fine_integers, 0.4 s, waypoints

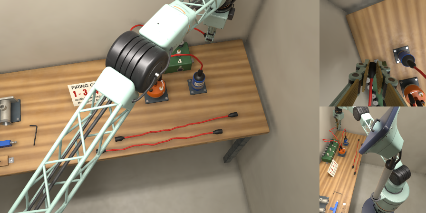R 1081 282 241, 6 8 -100, -82 -56 -9, 19. Base. Camera 405 -205 1438, 24 29 -93, 77 -64 0
108132,28173,24094,-26950,14186,-314,1891,0,0,0

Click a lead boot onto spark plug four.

102809,32083,22402,-24256,13839,6056,0,0,0,-1
